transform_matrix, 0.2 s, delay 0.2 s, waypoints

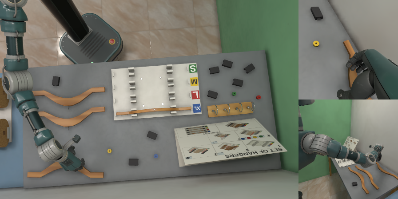R 600 -520 886, -23 10 -97, 92 -29 -25, 56, tips 15 11 124, 21 82 125, 4 82 125, -13 83 121, -28 84 109. Base. Camera 798 -224 2119, -9 10 -99, 76 65 -1
matrix: 0.309 0.922 -0.233 0.600 0.951 -0.292 0.104 -0.520 0.028 -0.253 -0.967 0.886; gripper: 0.056; thumb: 0.015 0.011 0.124; index: 0.021 0.082 0.125; middle: 0.004 0.082 0.125; ring: -0.013 0.083 0.121; little: -0.028 0.084 0.109
base: 0.000 0.000 0.000

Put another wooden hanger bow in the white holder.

matrix: 0.567 0.820 -0.079 0.589 0.823 -0.561 0.092 -0.564 0.031 -0.117 -0.993 0.878; gripper: 0.057; thumb: 0.015 0.011 0.123; index: 0.022 0.082 0.125; middle: 0.004 0.083 0.125; ring: -0.013 0.084 0.121; little: -0.028 0.085 0.109
base: 0.001 0.000 0.000
